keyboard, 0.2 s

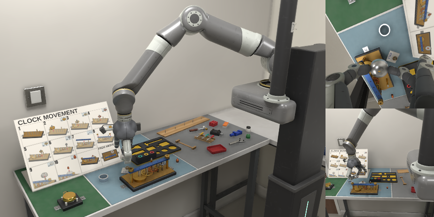R -156 630 1152, -1 100 2, -23 -2 97, 43, tips 0 -35 157, 30 111 168, 0 31 160, -30 108 169. Camera 1599, 0 34 94, 100 0 0

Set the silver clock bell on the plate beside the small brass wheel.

> d15 r2 w7 e8 x15
